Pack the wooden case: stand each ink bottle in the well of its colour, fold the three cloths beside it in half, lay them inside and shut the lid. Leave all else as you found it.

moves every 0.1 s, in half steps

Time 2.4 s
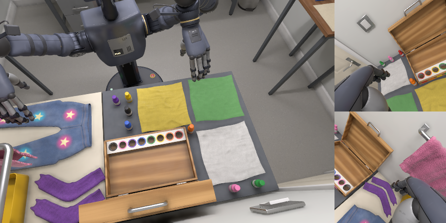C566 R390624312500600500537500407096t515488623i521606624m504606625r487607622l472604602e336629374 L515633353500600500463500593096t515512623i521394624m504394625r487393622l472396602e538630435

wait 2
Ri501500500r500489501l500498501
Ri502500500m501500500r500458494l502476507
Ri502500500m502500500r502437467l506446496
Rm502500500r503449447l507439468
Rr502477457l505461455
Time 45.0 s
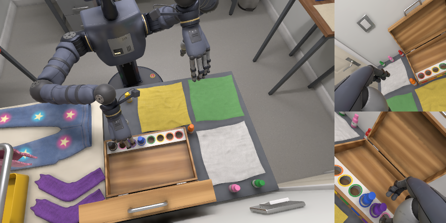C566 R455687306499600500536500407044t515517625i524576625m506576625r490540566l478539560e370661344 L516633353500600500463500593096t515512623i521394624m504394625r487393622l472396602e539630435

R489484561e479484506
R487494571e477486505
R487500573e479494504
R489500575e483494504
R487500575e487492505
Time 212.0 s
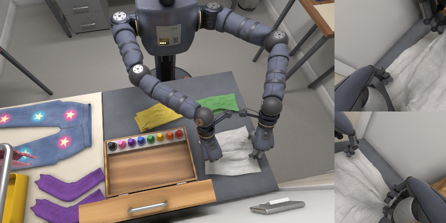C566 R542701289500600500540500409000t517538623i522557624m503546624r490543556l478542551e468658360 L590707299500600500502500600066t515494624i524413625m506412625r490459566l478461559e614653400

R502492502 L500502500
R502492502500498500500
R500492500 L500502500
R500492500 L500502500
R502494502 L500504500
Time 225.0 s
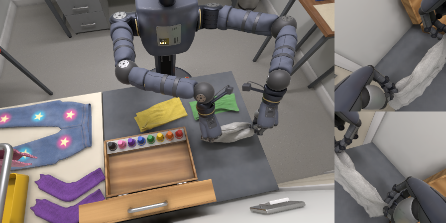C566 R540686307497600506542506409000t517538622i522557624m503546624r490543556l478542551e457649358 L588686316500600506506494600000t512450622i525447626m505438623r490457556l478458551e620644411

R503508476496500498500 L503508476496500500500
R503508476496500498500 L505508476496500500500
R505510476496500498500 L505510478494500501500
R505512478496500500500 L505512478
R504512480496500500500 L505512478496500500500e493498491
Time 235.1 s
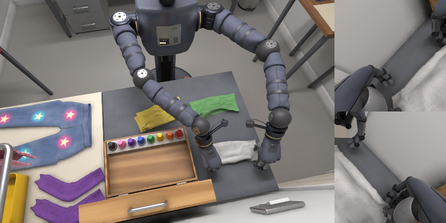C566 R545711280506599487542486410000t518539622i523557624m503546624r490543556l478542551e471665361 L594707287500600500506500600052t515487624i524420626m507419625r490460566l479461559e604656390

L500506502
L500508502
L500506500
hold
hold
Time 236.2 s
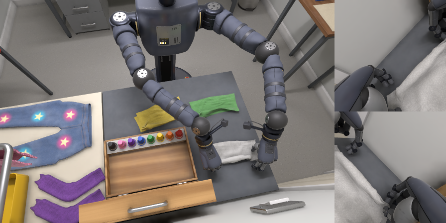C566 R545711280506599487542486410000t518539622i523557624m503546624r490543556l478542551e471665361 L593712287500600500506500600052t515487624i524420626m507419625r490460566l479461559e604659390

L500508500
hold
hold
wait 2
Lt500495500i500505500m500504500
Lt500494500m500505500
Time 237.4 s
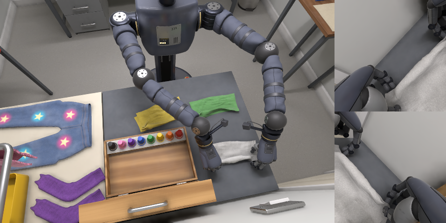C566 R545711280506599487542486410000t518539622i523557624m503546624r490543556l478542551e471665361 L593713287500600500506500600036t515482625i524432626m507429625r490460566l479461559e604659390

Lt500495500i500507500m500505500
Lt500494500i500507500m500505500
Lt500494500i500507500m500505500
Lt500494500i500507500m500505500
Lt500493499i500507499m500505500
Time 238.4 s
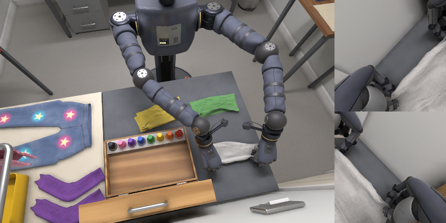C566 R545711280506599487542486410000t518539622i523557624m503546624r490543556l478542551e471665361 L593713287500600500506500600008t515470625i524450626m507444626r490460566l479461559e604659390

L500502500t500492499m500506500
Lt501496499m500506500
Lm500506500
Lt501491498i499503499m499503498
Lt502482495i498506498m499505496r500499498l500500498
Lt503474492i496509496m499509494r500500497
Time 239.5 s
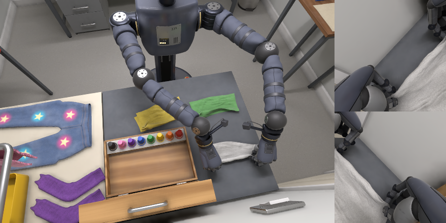C566 R545711280506599487542486410000t518539622i523557624m503546624r490543556l478542551e471665361 L593713287500600500506500600000t514466625i525453625m507449626r491460561l479460555e605659390

Ll500500498
Lr499499497l500500498
Ll500499498
L500500500
Lr500499499l500499499
Ll500499499
Lr500499499
Lr500499499
Lr500498499
hold
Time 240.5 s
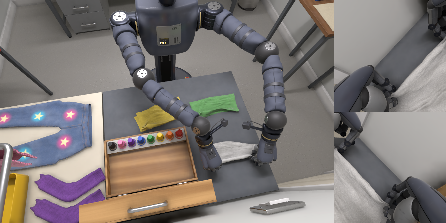C566 R545711280506599487542486410000t518539622i523557624m503546624r490543556l478542551e471665361 L593712287500600500506500600000t514465625i525452625m507449626r490458556l478458551e605659390

Rt500517494i499493498m502491495 Lt503473490m498512494
Rt500518492m502490494 Lt504471488i495512494m498513493
Rt500519492i499492497m501489494 L500498500
R500500500502500500500t499520492i499491497m498487493 L500496500t504471488i494513494
R500498498504500500500
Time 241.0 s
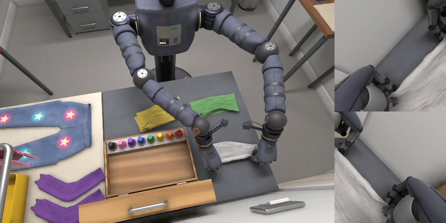C566 R545711280506599488542487410000t519539623i523557624m506547625r490543556l478542551e471665361 L593712287500600500506500600000t515465625i526452625m505449626r490457556l478458551e605659390

R500496498506500503500i499491497 L500496502
R502498500506500503500t499521491i499490496 L500494502
R500498500506500503500t499522491 L500492502
R500496500506500503500 L498490502
R500494500504500502500 L498488502
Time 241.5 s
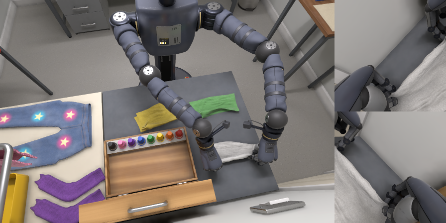C566 R545710280503600493542492409000t519539623i524556624m506547626r490543556l478542551e478664364 L593710288500600500506500600000t514465625i525452625m505450625r490457556l478458551e605658391

R500492500504500502500 L500484502
L500482502
L500480502e498484502
L500486500
hold
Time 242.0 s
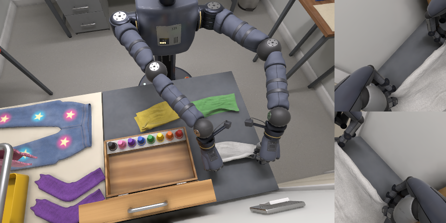C566 R545709280502600495542494409000t519539623i524556624m506547626r490543556l478542551e484662368 L593706288500600500506500600000t514465625i525452625m505450625r490457556l478458551e605655391

hold
L500498500
hold
R500498500
R500492502 L497494506498500500500
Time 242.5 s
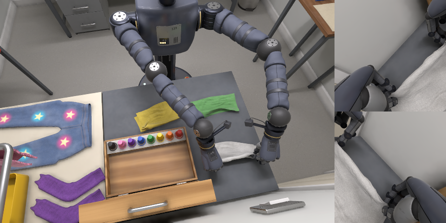C566 R545709280502600495542494409000t519539623i524556624m506547626r490543556l478542551e484662368 L593706288500600500506500600000t514465625i525452625m505450625r490457556l478458551e605655391

R499486508498500500500 L499490512494500499500
R496476514496502498500 L498480518492500501500
R494470517496502498500 L495474522490500501500
R495464522496500498500 L495470526490500501500
R495462526 L497468528492500501500
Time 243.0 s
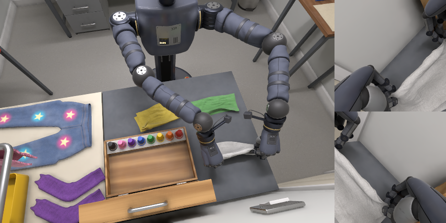C566 R544702283504600492541491409000t519539623i524556624m506547626r490543556l478542551e470660361 L592701292500600492506508600000t515465625i525452625m505450625r490457556l478458551e612653398

R495460524498500500500e465474490 L495466528494500501500
R495460524498500500500e469472492 L493464525e515480524
R495462526e472478495 L495464526
R495462524e476480497 L495464524
R495464524e482476498 L495466524
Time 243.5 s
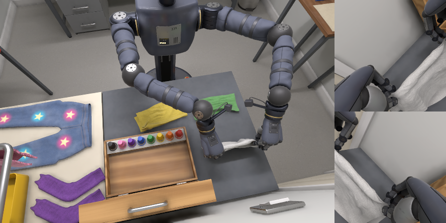C566 R543692290504599490541490409000t519539623i524556624m506547626r490543556l478542551e461654358 L591691299499599489506511599000t515465625i525452625m505450625r490457556l478458551e617648405

R497464524 L497466524
R495462526500500500500 L495464526
R495462526 L493464525
R495462526 L495464524
R495466524 L495468522
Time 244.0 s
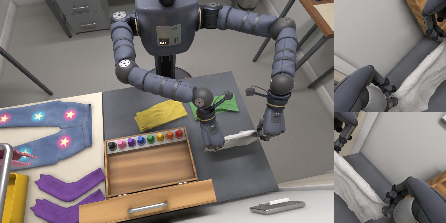C566 R542682297504599490541489409000t519539623i524556624m506547626r490543556l478542551e457648358 L589682306499599489506511599000t515465625i525452625m505450625r490457556l478458551e619645410

R496472520 L496472520
R496476516 L498478516
R499482512 L499484512
R499488508 L497488508
hold
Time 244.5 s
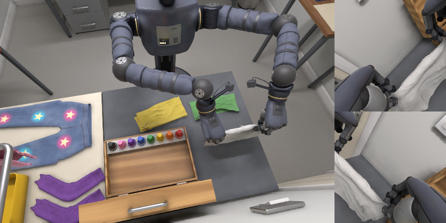C566 R541676301504599490541490409000t519539623i524556624m506547626r490543556l478542551e455645358 L589676310499599489506511599000t515465625i525452625m505450625r490457556l478458551e621643412

hold
hold
hold
hold
hold
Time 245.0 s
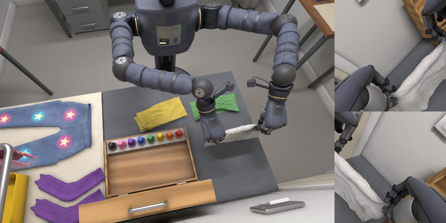C566 R541676301504599491541490409000t519539623i524556624m506547626r490543556l478542551e455645358 L589676310499599490506510599000t515465625i525452625m505450625r490457556l478458551e621643412

hold
hold
hold
hold
hold
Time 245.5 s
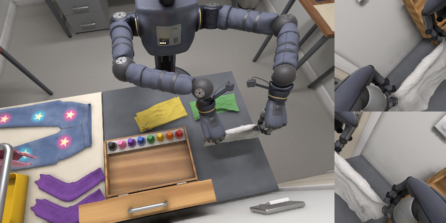C566 R541676301504599490541490409000t519539623i524556624m506547626r490543556l478542551e455645358 L589676310499599490506510599000t515465625i525452625m505450625r490457556l478458551e621643412

hold
hold
hold
hold
hold
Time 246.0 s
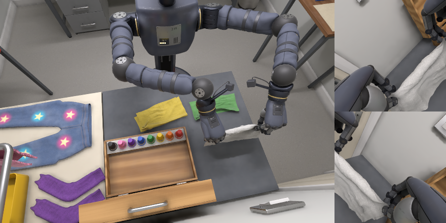C566 R541676301504599490541490409000t519539623i524556624m506547626r490543556l478542551e455645358 L589676310499599490506510599000t515465625i525452625m505450625r490457556l478458551e621643412

hold
hold
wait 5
R494494499 L494496499
R488490499 L488492497
R480484496 L478486495
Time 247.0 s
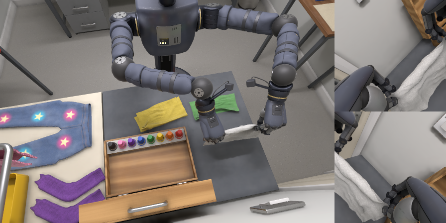C566 R540675301504599490541490409000t519539623i524556624m506547626r490543556l478542551e454644358 L588675309499599490506510599000t515465625i525452625m505450625r490457556l478458551e620643412

R472480495 L470484494
R465478492 L461484491e484482484
R457480491 L453486488e478478479
R447486490e452492498 L443492487
R439492489e446496498 L437498488
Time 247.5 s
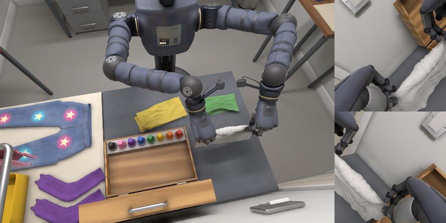C566 R530670298504599490541490409000t519539623i524556624m506547626r490543556l478542551e445643358 L576672307499599490506510599000t515465625i525452625m505450625r490457556l478458551e615638407

R435496488e442500499 L435500488
R435500488 L435502488
R435500488 L435504488
R437500488 L435504488
R435500488 L435502488
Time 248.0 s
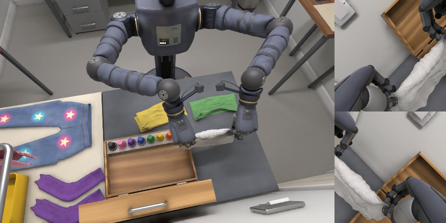C566 R512670295504599490541489409000t519539623i524556624m506547626r490543556l478542551e430644358 L559673304499599490506510599000t515465625i525452625m505450625r490457556l478458551e607636398

R435500488 L435502488
R435500488e448502510 L435504488
R435498488 L435504488
R435498488 L435502488e455486472
R435500488 L435502488
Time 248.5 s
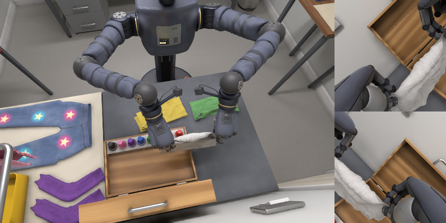C566 R494670292504599490541490409000t519539623i524556624m506547626r490543556l478542551e416646360 L541674300499599490506510599000t515465625i525452625m505450625r490457556l478458551e596634390

R435500488 L435502488
R437500488 L435504488
R437500488 L435502488
R435500488e460504517 L435504488
R435500490e462502518 L437506490
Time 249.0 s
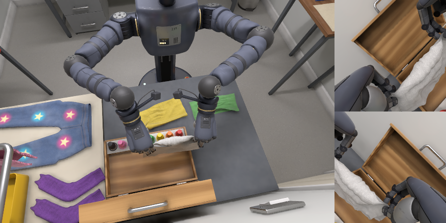C566 R476670289504599490541490409000t519539623i524556624m506547626r490543556l478542551e405648364 L523675297499599490506510599000t515465625i525452625m505450625r490457556l478458551e583633383

R435502490e464506518 L437508490
R436508492 L436512492
R436512494 L438516495
R438514495 L440520497e451502486
R444516497 L446522500
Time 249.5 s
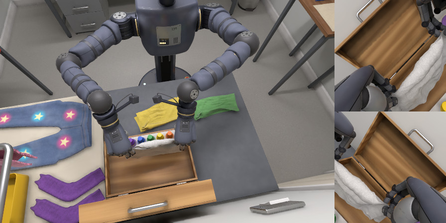C566 R459672286504599490541490409000t519539623i524556624m506547626r490543556l478542551e395651369 L506679295499599490506510599000t515465625i525452625m505450625r490457556l478458551e569634378

R453520502 L457524503
R463524506 L467530506
R475526507502500500500 L479532508
R485526510 L489532509502500500500
R493526511 L495528509
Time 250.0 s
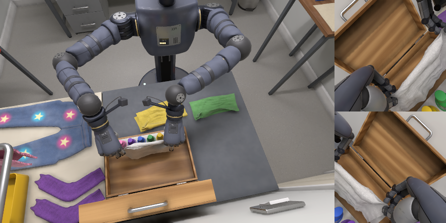C566 R450679288504600491541490409000t519539623i524556624m506547626r490543556l478542551e389655374 L498686297499600490506510599000t515465625i525452625m505450625r490457556l478458551e564637376

R497524510 L499524510
R499518508502500500500 L499518508502500500500
R500510504 L500512504
R500504502
hold
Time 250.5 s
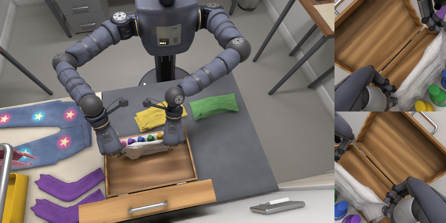C566 R449683290504600492541491409000t519539623i524556624m506547626r490543556l478542551e387657375 L497691298499600491506509599000t515465625i525452625m505450625r490457556l478458551e564639375

hold
hold
hold
hold
L502498500
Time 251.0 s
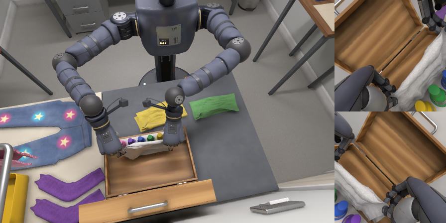C566 R449683290504600492541491409000t519539623i524556624m506547626r490543556l478542551e387657375 L497691298499600491506509599000t515465625i525452625m505450625r490457556l478458551e564639375

hold
hold
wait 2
R500502496 L502502496
R501506490498500500500 L503504492498500500500
R502510484 L504508486
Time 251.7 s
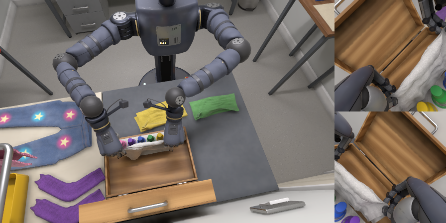C566 R450684288504600491541490409000t519539623i524557624m506547626r490543556l478542551e387657374 L498691297499600491506509599000t515465625i525452625m505450625r490457556l478458551e564639375

R502512482498500500500e507498495 L504510482498500500500
R504514480 L504510482498500500500
R505512478496500500500 L504510482498500500500
R505512478 L504510480498500500500
R503512478 L504508480496500500500e490504497
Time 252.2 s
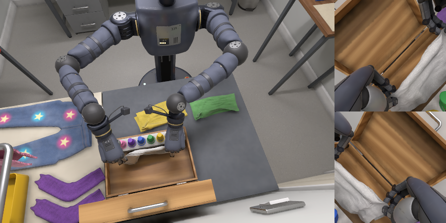C566 R451687283504599490541489409000t519539623i524557624m506547626r490543556l478542551e390658372 L499693292499599489506511599000t515465625i525452625m505450625r490457556l478458551e562642374

R503512478498500498500 L504510480e492504499
R505512478496500498500 L504508480
R504512480496500500500 L504510482498500500500
R504514480496500500500 L504510482496500500500
R504516480496500498500 L504510480496500502500
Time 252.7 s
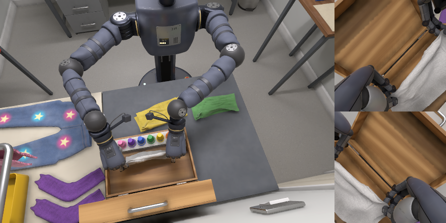C566 R452691277506599487541486410000t519539623i524557624m506547626r490543556l478542551e393660370 L500696286500599486506514599000t515465625i525452625m505450625r490457556l478458551e560644373

R502516480496500498500 L504510480496500502500
R502516482496500498500 L504510482496500500500
R504516482496500500500 L504510482496500500500
R504516482496500500500 L504512482496500502500
R502518484494500497500 L504512482494500501500
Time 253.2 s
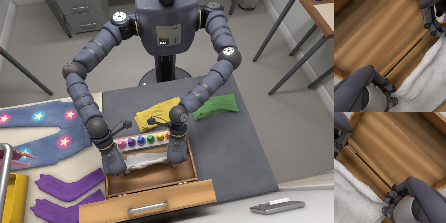C566 R453696271507598484541482410000t519539623i524557624m506547626r490543556l478542551e396663368 L501700281499599483506517598000t515465625i525452625m505450625r490457556l478458551e558648372

R502518484 L504512482
R502520484496500500500 L502512484496500500500
R504520484496500500500 L502514484494500499500
R504520486496500498500 L504514484
R501520488496500498500 L504514484496500502500
